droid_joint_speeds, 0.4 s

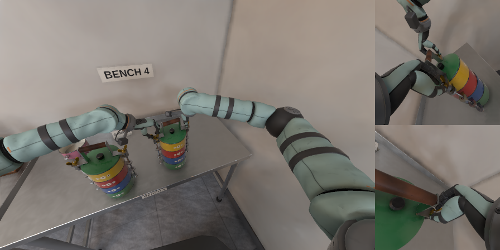R joints 80 44 -65 95 82 -103 109, 571 -112 246, 0 0 -100, 98 -18 1, 15, tips 7 24 105, 17 50 105, 4 51 106. L joints 74 53 -66 100 99 -44 9, 520 38 244, 11 -22 -97, -45 86 -25, 13, tips 13 -26 104, 17 -52 105, 3 -52 105. Torso joints 312. Base. Camera 111 -18 631, 75 -17 -65, -21 -98 1

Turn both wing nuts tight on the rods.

[0.05, -0.05, -0.05, -0.04, 0.07, -0.15, 0.28, 1.00, 0.000, 0.000, 0.000, 0.000, 0.000, 0.000, 0.000, 0.000, 0.000, -0.08, -0.08, 0.14, -0.21, 0.56, -0.20, -0.69, 1.00, 0.000, 0.000, 0.000, 0.000, 0.000, 0.000, 0.000, 0.000, 0.000, 0.000, 0.000, 0.000, 0.000]
